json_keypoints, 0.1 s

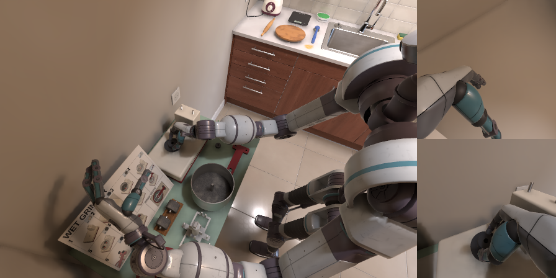R 733 -36 117, 37 34 -87, 68 -73 0, 27, tips 22 26 153, 22 91 155, 9 54 88. L 694 319 467, 33 -94 12, -84 -35 -41, 119, tips 21 14 152, 30 -130 154, 6 -130 154. Base. Camera 384 512 1030, 16 -56 -81, -94 -34 4
{"right": {"points": [688.5, -76.9, 220.5, 716.8, -19.4, 116.4, 748.4, -53.5, 116.6], "thumb": [22.2, 25.7, 153.2], "index": [22.1, 91.1, 154.6], "middle": [8.6, 54.3, 88.0]}, "left": {"points": [653.9, 431.5, 452.1, 634.9, 294.8, 438.6, 752.2, 343.5, 495.1], "thumb": [21.4, 13.5, 151.9], "index": [29.9, -129.6, 153.6], "middle": [5.8, -130.1, 154.5]}, "base": [0.0, 0.0, 0.000]}

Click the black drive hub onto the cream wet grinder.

{"right": {"points": [687.9, -74.4, 219.2, 721.4, -22.8, 114.9, 742.8, -45.9, 115.1], "thumb": [21.8, 30.4, 152.8], "index": [22.8, 84.8, 153.7], "middle": [8.7, 54.3, 88.2]}, "left": {"points": [654.6, 431.7, 452.0, 635.5, 295.0, 438.6, 752.8, 343.8, 495.0]}, "base": [0.0, 0.1, 0.000]}
